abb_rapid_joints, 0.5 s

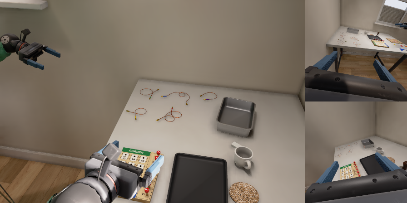R joints -6 20 37 125 -98 73 -44, 594 -487 260, 80 56 -23, 58 -81 4, 110. L joints -21 23 17 135 -101 59 -47, 528 292 182, 66 -71 -27, -74 -67 -4, 110. Torso joints 768. Camera 412 -907 719, 39 73 -56, 88 -47 0
T_ROB_R: MoveAbsJ [-5.9,20.2,36.7,124.9,-97.8,73.3,-43.5], vmax, fine, tool0;
T_ROB_R: g_MoveTo 110.0;
T_ROB_L: MoveAbsJ [-20.5,22.6,17.3,135.1,-100.9,58.8,-46.8], vmax, fine, tool0;
T_ROB_L: g_MoveTo 110.0;
Set_torso [768.5];

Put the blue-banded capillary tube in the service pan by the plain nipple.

T_ROB_R: MoveAbsJ [3.5,26.5,19.7,120.1,-108.4,77.5,-39.6], vmax, fine, tool0;
T_ROB_R: g_MoveTo 90.0;
T_ROB_L: MoveAbsJ [-20.6,22.6,17.4,135.2,-100.8,58.8,-46.8], vmax, fine, tool0;
